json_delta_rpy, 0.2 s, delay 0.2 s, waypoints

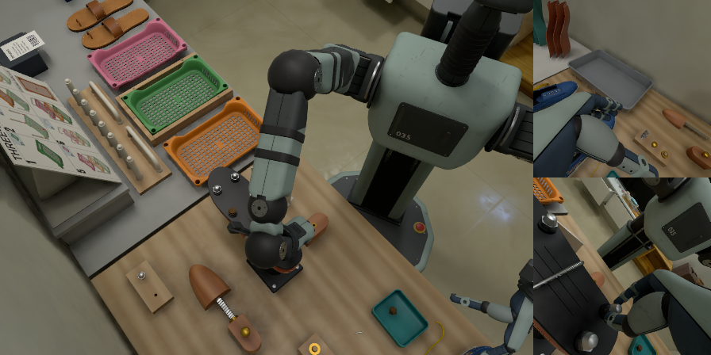R 453 -167 195, 1 0 -100, -95 32 -1, 5, tips 13 27 104, 13 53 105, 6 37 54, -9 36 48. L 529 156 355, 24 -75 -61, -78 -52 33, 81, tips 13 10 103, 18 -89 104, 3 -89 105, -11 -90 102. Base. Camera 775 -75 1093, -43 -21 -88, -43 90 0

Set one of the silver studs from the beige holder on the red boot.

{"right": {"position": {"x": 0.0, "y": -0.2, "z": -3.9}, "rotation": {"roll": 0.0, "pitch": -0.2, "yaw": -0.7}, "grip": 0.00, "thumb": {"thumb_x": -0.7, "thumb_y": 6.0, "thumb_z": -2.0}, "index": {"index_x": 0.7, "index_y": -6.2, "index_z": -2.3}, "middle": {"middle_x": 0.0, "middle_y": 0.1, "middle_z": 0.0}, "ring": {"ring_x": 0.0, "ring_y": -0.9, "ring_z": -0.1}}, "left": {"position": {"x": 0.2, "y": 0.1, "z": -0.1}, "rotation": {"roll": 0.1, "pitch": -0.1, "yaw": 0.0}}}
